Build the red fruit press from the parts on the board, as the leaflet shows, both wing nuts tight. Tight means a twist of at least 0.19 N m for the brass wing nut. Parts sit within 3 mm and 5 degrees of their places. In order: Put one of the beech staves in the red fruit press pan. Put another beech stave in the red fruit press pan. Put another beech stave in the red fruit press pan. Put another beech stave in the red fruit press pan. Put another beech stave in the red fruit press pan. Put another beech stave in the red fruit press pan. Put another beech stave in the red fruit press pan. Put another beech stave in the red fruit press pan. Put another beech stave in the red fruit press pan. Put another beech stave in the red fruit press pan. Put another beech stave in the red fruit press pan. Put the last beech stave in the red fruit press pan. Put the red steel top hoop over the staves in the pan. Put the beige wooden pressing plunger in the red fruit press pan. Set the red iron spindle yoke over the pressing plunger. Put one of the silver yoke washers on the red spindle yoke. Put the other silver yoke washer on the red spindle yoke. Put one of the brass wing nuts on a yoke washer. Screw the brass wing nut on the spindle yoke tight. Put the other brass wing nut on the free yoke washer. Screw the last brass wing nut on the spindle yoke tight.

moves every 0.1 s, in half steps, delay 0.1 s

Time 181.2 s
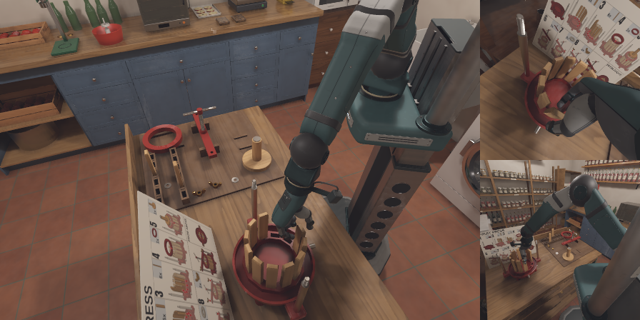C545 R530652337545589497414542471022t515521625i515572625m506544574e573538404

hold
R497500501
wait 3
R502470501
R498442504
R483432514499500502500
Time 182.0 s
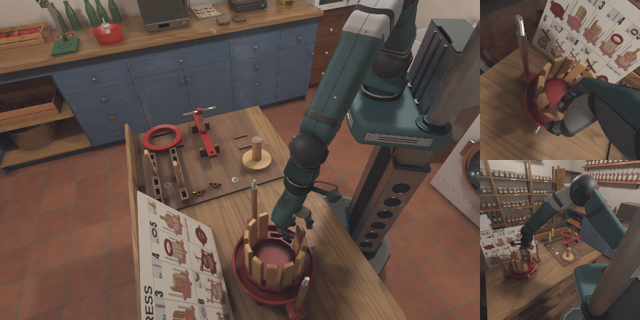C545 R529650337545589497414542471022t515521625i515572625m506544574e574537404

R466438525498502504500
R447440535497502505500
R435440545498502508500
R428440550497502510500
R426446553497502510500
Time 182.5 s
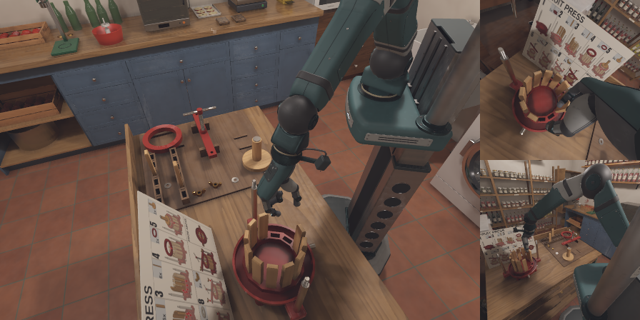C545 R519633344540591495412537471022t515521625i515572625m506544574e575530414

R421462555499502511500
R417478557499502511500
R413496560501502512500
R414512563501500512500
R415520561501500512500
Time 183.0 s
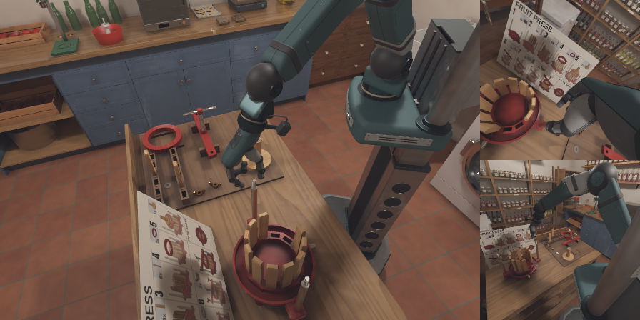C545 R497624358531595493408528473022t515521625i515572625m506544574e571529421

R413522560500500513500
R415522561501500514500
R415522561502500513500
R415522561502500513500
R416522559504500514500
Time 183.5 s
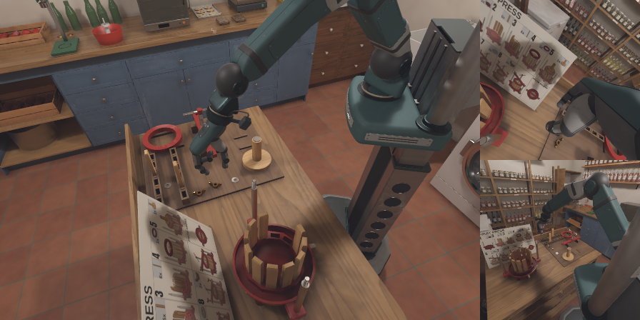C545 R474630374520598494405518473022t515521625i515572625m506544574e560534425

R416522559504498514500
R416522559504498514500
R416522559506498514500
R416522559506498514500
R416522559506498514500
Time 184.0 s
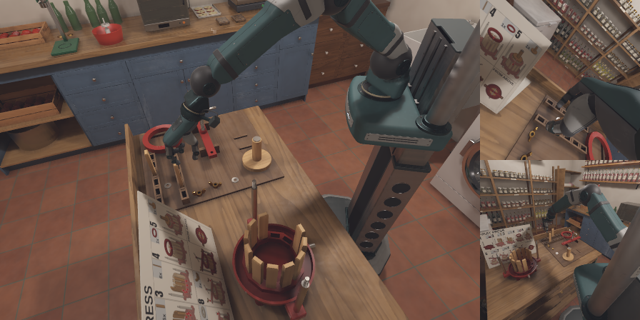C545 R451636390509600499404508472022t515521625i515572625m506544574e548544429

R416522559507498513500
R416522559509496514500
R417522557509496514500
R418522556509496514500
R421522555509496514500
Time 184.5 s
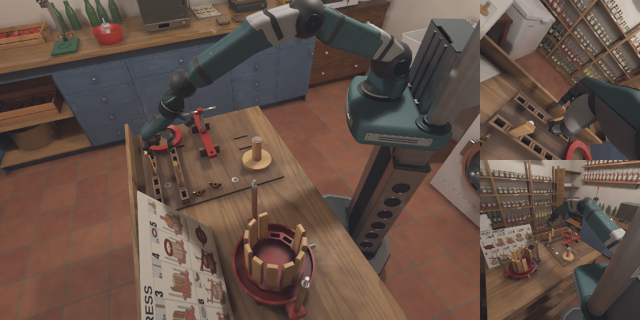C545 R428642405497600506405499470022t515521625i515572625m506544574e536560433

R431520547508498511500
R446514537506498510500
R470508522
hold
hold
